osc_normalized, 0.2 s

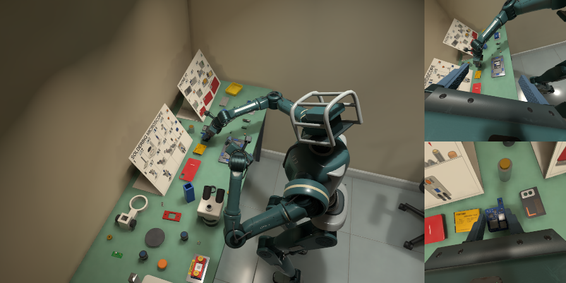R 643 -247 60, 54 -1 -84, -4 -100 -1, 43. L 366 61 372, 17 -84 -52, -85 15 -51, 110. Base. Camera 161 987 1451, 23 -63 -74, -95 -31 -3

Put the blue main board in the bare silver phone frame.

[-0.167, 0.079, 0.051, -0.011, -0.006, 0.029, 0.34, 0.000, 0.000, 0.000, 0.000, 0.000, 0.000, -1.00, 0.000, 0.000, 0.000]
